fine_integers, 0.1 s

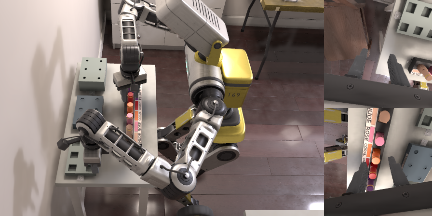R 324 76 190, 0 0 -100, 91 41 0, 40. L 421 378 207, 0 0 -100, 0 -100 0, 40. Base. Camera 301 938 1153, -8 -64 -76, -100 3 8
32366,7567,18999,-17015,-26378,-48,4013,42078,37759,20652,31391,72,15,4004,0,0,0

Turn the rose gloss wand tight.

32377,5307,20976,-16985,-26405,14,4012,42106,37773,20661,31383,82,-1,4004,0,1,-3
